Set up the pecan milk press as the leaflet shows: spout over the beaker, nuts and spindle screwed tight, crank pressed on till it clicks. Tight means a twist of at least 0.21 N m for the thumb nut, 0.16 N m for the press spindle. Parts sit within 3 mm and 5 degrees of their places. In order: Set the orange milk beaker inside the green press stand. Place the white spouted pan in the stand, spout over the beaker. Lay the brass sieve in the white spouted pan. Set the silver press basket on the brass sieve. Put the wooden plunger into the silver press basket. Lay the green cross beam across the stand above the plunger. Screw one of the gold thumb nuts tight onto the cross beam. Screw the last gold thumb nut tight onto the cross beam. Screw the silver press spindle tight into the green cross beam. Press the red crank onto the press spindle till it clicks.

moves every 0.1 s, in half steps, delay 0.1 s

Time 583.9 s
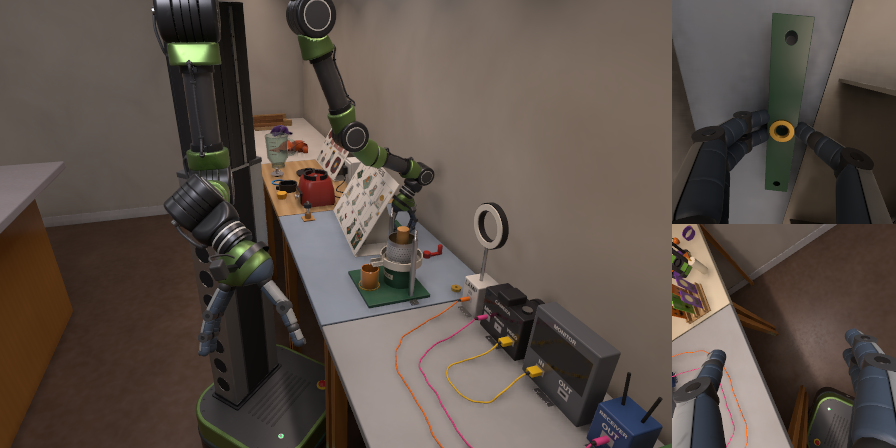C526 R466611374512586450402519510126t500425646i512574647m488574647e423588485 L563683617504600501404504473025t500519644i512477646m488477646e509583594

L513450469500522493500
L519448450500532490500m500530488
L523452435501542487500
L526458426500546486500
L529458419501548484500
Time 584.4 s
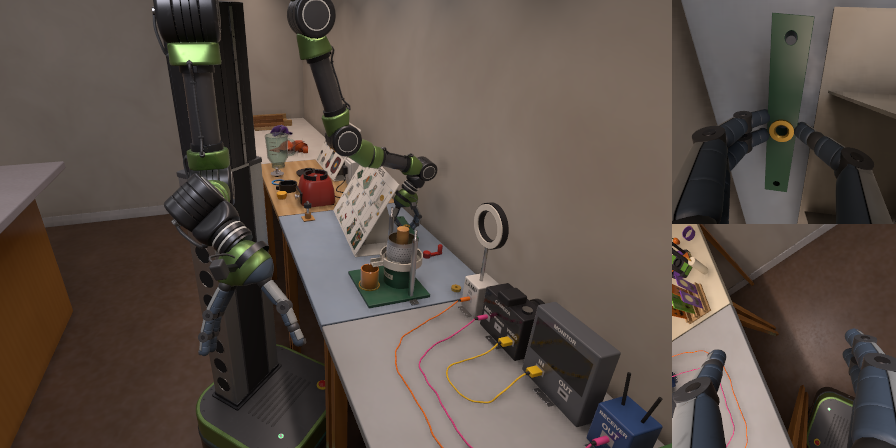C526 R466610374512586450402519510126t500425646i512574647m488574647e423588485 L567674608511599500401511495025t500519644i512477646m488477646e501586588

L531452412503548483500
L529444406505546482500
L528434404506546481500
L522430406508546480500
L519428411507546478500
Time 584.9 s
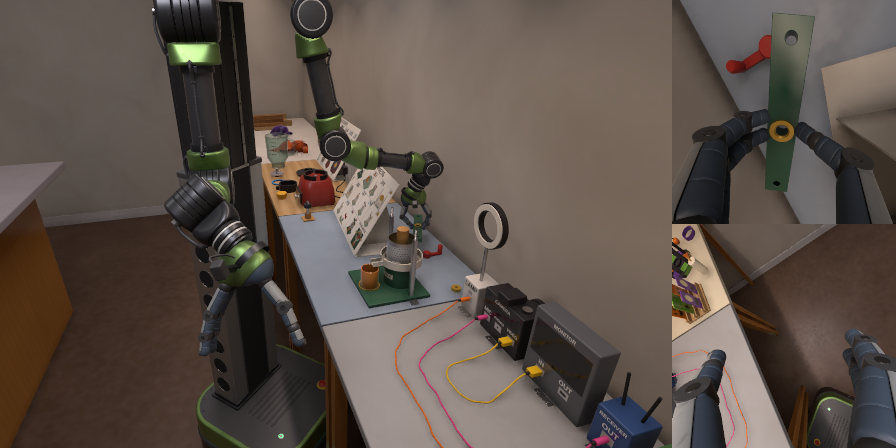C526 R466611374512586450402519510126t500425646i512574647m488574647e423588485 L574663589522597498407522529025t500519644i512477646m488477646e493587582

L515428416505546479500
L510428420503546481500
L507430427503548483500
L502434430502548486500
L501436436504548488500
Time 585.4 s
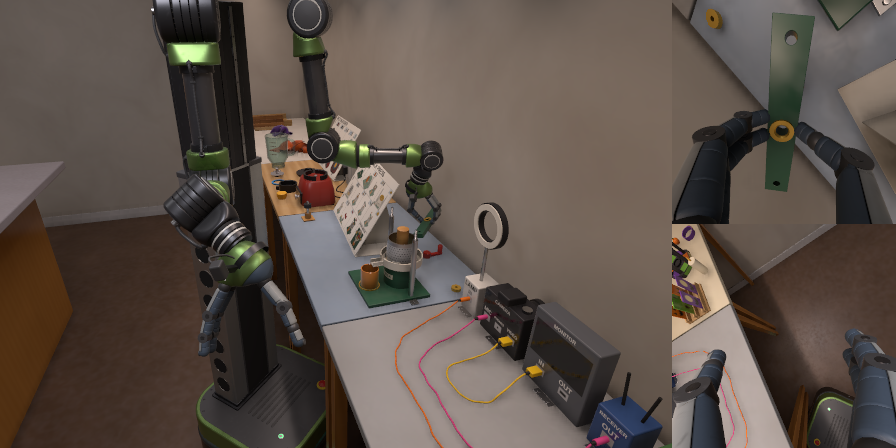C526 R466611374512586450402519510126t500425646i512574647m488574647e423588485 L577649572533594492425532558025t500520644i512477646m488477646e486588581

L498440441502550489500
L494442443503550490500
L492444447503550493500
L489446449504550495500
L488448452504550495500
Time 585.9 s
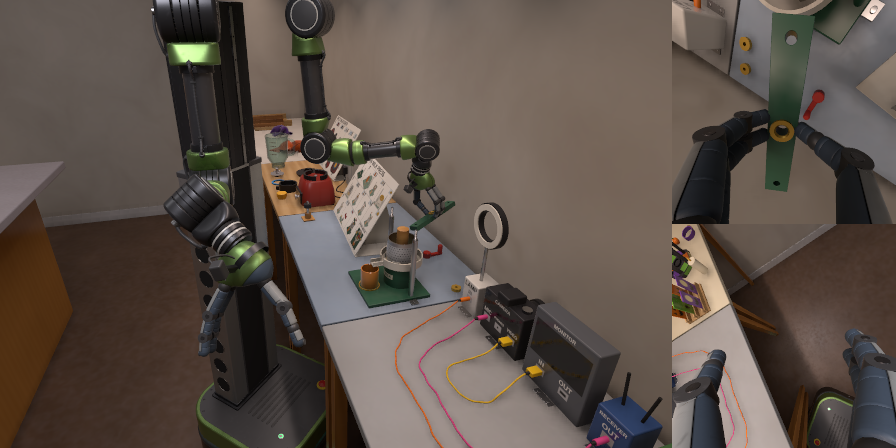C526 R466611374512586450402519510126t500425646i512574647m488574647e423588485 L576637560534592482451534581025t500520644i512477646m488477646e483588581

L484448453504550495500
L481448452504550495500
L474448450504550495500
L469448446505550494500
L457450442505550494500
